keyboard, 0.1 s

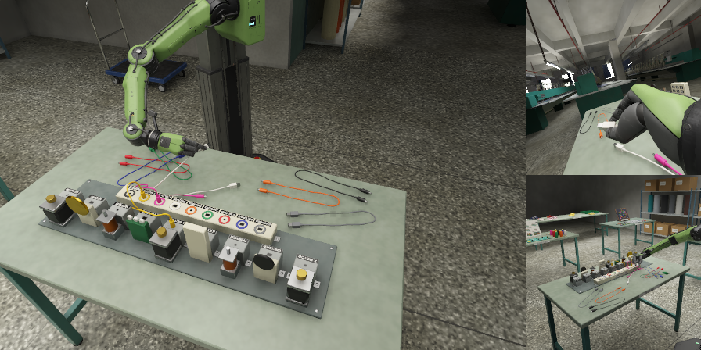R -213 647 888, 81 50 30, 52 -38 -77, 3, tips 14 34 125, 16 57 126, 6 46 62, -10 43 56. Base. Camera 796, -1 66 75, 100 1 0

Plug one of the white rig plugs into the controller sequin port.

> x3 B 0 0 -0.3
